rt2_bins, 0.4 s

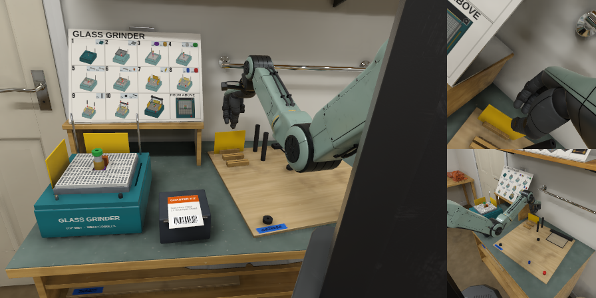R 612 516 139, 6 6 -100, 72 68 9, 18, tips 19 38 149, 30 74 150, 8 75 150, -13 48 79. Base. Camera -291 122 509, 81 38 -44, 44 -90 5

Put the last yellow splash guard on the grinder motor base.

0 129 128 124 128 128 128 216 128 128 128 128 128 128 128 128 128 128 128 128 128 128 128
